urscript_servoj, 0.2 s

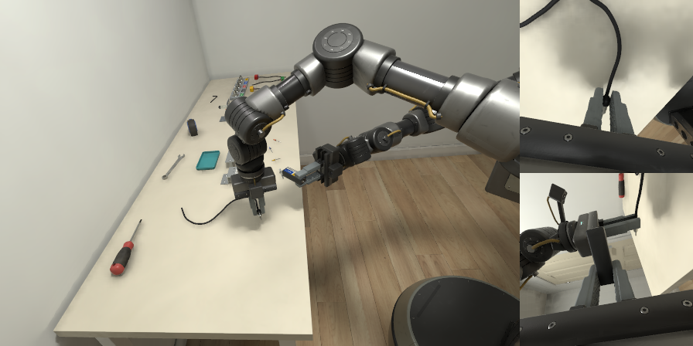R joints 57 -14 -83 67 -2 2 -35, 491 364 125, 16 99 0, 0 0 -100, 19. L joints 106 -1 119 85 63 19 -23, 547 479 58, 0 0 -100, -48 -88 0, 11. Torso joints 651. Camera 49 812 606, 66 -48 -58, -65 -75 -13
servoj([0.9922, -0.2386, -1.4473, 1.1728, -0.0289, 0.0310, -0.6192]) # right
rq_move(211) # right
servoj([1.8571, -0.0137, 2.0719, 1.4786, 1.1005, 0.3244, -0.4031]) # left
rq_move(229) # left
set_torso([0.651])

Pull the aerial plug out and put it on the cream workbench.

servoj([0.9918, -0.2387, -1.4474, 1.1726, -0.0281, 0.0318, -0.6198]) # right
rq_move(255) # right
servoj([1.7908, 0.0081, 2.0689, 1.4616, 1.0964, 0.2677, -0.5001]) # left
rq_move(255) # left
